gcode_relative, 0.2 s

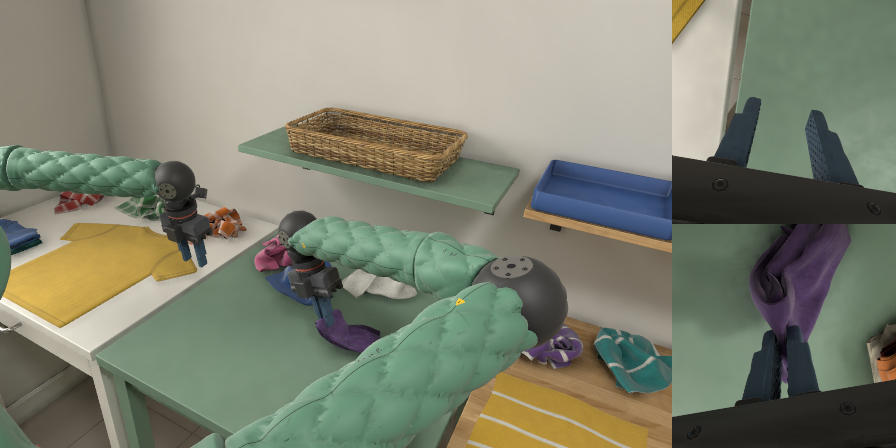R 715 -115 873, -1 -34 -94, -16 -93 33, 7. L 683 232 931, 14 -1 -99, 0 -100 1, 40. Base. Camera -31 -546 1558, 77 43 -46, 50 -87 3

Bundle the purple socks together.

T1 G91 G1 X-3.6 Y14.7 Z-11.1 A-2.8 B0.4 C-1.8 S6.7
